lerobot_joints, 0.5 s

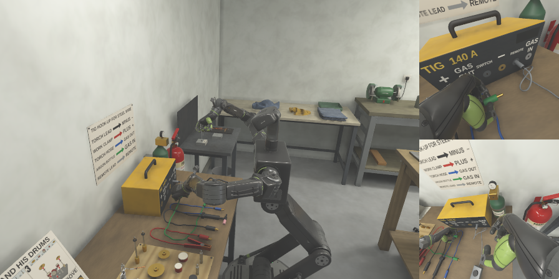R joints 131 75 -94 111 -64 74 -107, 410 -234 322, -7 73 -68, 95 -16 -27, 15, tips 17 26 107, 17 69 107, 7 44 74, -10 40 66, -21 39 59. L joints 109 45 -121 116 -124 36 -84, 490 75 53, -4 -43 -90, -100 10 0, 1, tips 18 -33 107, 18 -56 110, 7 -44 65, -10 -41 58, -21 -40 53. Torso joints 361. Base. Camera 171 1381 947, 12 -92 -38, -99 -13 1
{"right_j1.pos": 130.7, "right_j2.pos": 75.4, "right_j3.pos": -93.5, "right_j4.pos": 110.8, "right_j5.pos": -64.4, "right_j6.pos": 73.6, "right_j7.pos": -107.4, "right_grip.pos": 16, "right_thumb_x.pos": 17.0, "right_thumb_y.pos": 25.9, "right_thumb_z.pos": 106.5, "right_index_x.pos": 17.1, "right_index_y.pos": 68.6, "right_index_z.pos": 107.2, "right_middle_x.pos": 6.6, "right_middle_y.pos": 43.6, "right_middle_z.pos": 73.7, "right_ring_x.pos": -9.6, "right_ring_y.pos": 39.9, "right_ring_z.pos": 65.6, "right_little_x.pos": -21.0, "right_little_y.pos": 38.7, "right_little_z.pos": 59.4, "left_j1.pos": 108.9, "left_j2.pos": 44.5, "left_j3.pos": -120.7, "left_j4.pos": 116.2, "left_j5.pos": -123.9, "left_j6.pos": 35.7, "left_j7.pos": -84.3, "left_grip.pos": 1, "left_thumb_x.pos": 18.3, "left_thumb_y.pos": -33.3, "left_thumb_z.pos": 106.6, "left_index_x.pos": 18.4, "left_index_y.pos": -55.7, "left_index_z.pos": 109.5, "left_middle_x.pos": 6.6, "left_middle_y.pos": -43.6, "left_middle_z.pos": 65.3, "left_ring_x.pos": -9.8, "left_ring_y.pos": -40.6, "left_ring_z.pos": 57.9, "left_little_x.pos": -21.3, "left_little_y.pos": -40.3, "left_little_z.pos": 52.7, "t1.pos": 361.2, "forward.pos": 0.0, "left.pos": 0.0, "turn_left.pos": 0.0}

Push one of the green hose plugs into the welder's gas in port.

{"right_j1.pos": 130.5, "right_j2.pos": 75.5, "right_j3.pos": -93.6, "right_j4.pos": 110.8, "right_j5.pos": -64.5, "right_j6.pos": 73.4, "right_j7.pos": -107.5, "right_grip.pos": 16, "right_thumb_x.pos": 17.1, "right_thumb_y.pos": 25.8, "right_thumb_z.pos": 106.6, "right_index_x.pos": 17.1, "right_index_y.pos": 68.8, "right_index_z.pos": 107.4, "right_middle_x.pos": 6.6, "right_middle_y.pos": 43.6, "right_middle_z.pos": 73.8, "right_ring_x.pos": -9.7, "right_ring_y.pos": 40.0, "right_ring_z.pos": 65.5, "right_little_x.pos": -21.0, "right_little_y.pos": 38.8, "right_little_z.pos": 59.0, "left_j1.pos": 116.1, "left_j2.pos": 66.9, "left_j3.pos": -122.1, "left_j4.pos": 120.1, "left_j5.pos": -102.8, "left_j6.pos": 21.3, "left_j7.pos": -98.0, "left_grip.pos": 0, "left_thumb_x.pos": 18.2, "left_thumb_y.pos": -41.7, "left_thumb_z.pos": 100.6, "left_index_x.pos": 21.8, "left_index_y.pos": -39.3, "left_index_z.pos": 98.6, "left_middle_x.pos": 6.6, "left_middle_y.pos": -44.6, "left_middle_z.pos": 62.9, "left_ring_x.pos": -10.7, "left_ring_y.pos": -43.2, "left_ring_z.pos": 55.5, "left_little_x.pos": -21.1, "left_little_y.pos": -40.9, "left_little_z.pos": 51.1, "t1.pos": 362.3, "forward.pos": 0.0, "left.pos": 0.0, "turn_left.pos": 0.0}
